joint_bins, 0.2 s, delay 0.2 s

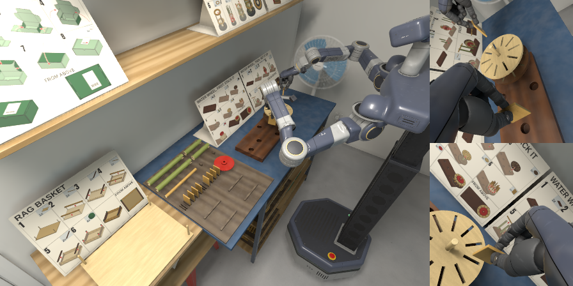R joints 42 95 -85 95 71 -66 42, 558 -124 237, 0 0 -100, 96 28 0, 0, tips 15 40 125, 17 56 125, 6 44 68, -10 41 61, -21 40 55. L joints 52 80 -70 92 103 -80 -36, 478 157 239, 0 0 -100, -26 97 0, 0, tips 16 -37 125, 17 -54 126, 6 -44 68, -9 -41 61, -21 -40 55. Torso joints 629. Base. Camera 58 1134 990, 47 -57 -67, -78 -62 -2

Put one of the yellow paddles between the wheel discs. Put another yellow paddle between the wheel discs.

129 123 117 129 116 138 138 0 128 128 128 128 128 128 128 128 128 128 128 128 128 128 128 128 128 128 128 128 128 128 0 127 127 127 128 128 128 128 128 128 128 128 128 128 128 128 127 128 128 128
